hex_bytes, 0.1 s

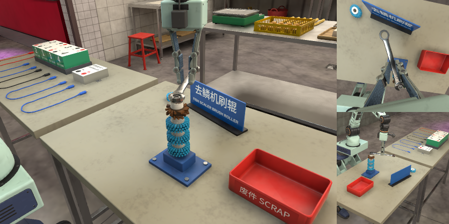R 32 246 625, 0 100 0, 94 0 -33, 17. Base. Camera 468, -3 49 87, 100 6 0

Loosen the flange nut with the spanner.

7FE7A080A7EA8036ECFFF800800800
